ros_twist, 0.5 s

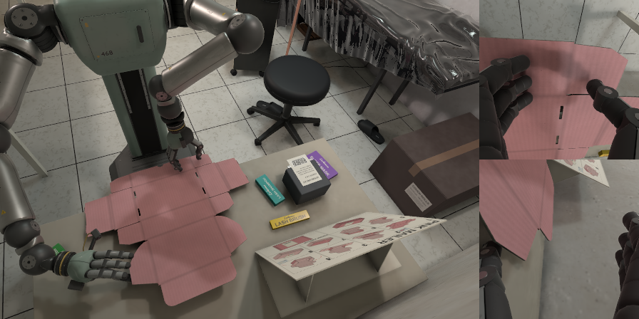R 787 -156 95, 49 87 -5, 3 4 100, 126, tips 0 -75 145, 23 74 147, 0 74 147, -23 74 147. L 438 103 11, 25 11 -96, -3 99 10, 60, tips 0 40 145, 23 -39 147, 0 -38 147, -23 -38 147. Base. Camera 1057 -25 898, -51 28 -81, 39 92 7

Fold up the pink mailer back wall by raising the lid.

right_twist: {linear: {x: -0.002, y: 0.007, z: 0.028}, angular: {x: 0.30, y: -0.18, z: 0.01}}
right_gripper: {position: 0.126}
right_thumb: {thumb_x: 0.000, thumb_y: 0.000, thumb_z: 0.000}
right_index: {index_x: 0.000, index_y: 0.000, index_z: 0.000}
right_middle: {middle_x: 0.000, middle_y: 0.000, middle_z: 0.000}
right_ring: {ring_x: 0.000, ring_y: 0.000, ring_z: 0.000}
left_twist: {linear: {x: 0.002, y: -0.001, z: 0.042}, angular: {x: 0.00, y: 0.00, z: 0.00}}
left_gripper: {position: 0.057}
left_thumb: {thumb_x: 0.000, thumb_y: -0.005, thumb_z: 0.000}
left_index: {index_x: 0.000, index_y: 0.005, index_z: 0.001}
left_middle: {middle_x: 0.000, middle_y: 0.004, middle_z: 0.000}
left_ring: {ring_x: 0.000, ring_y: 0.004, ring_z: 0.000}
cmd_vel: {linear: {x: 0.000, y: 0.000}, angular: {z: 0.000}}
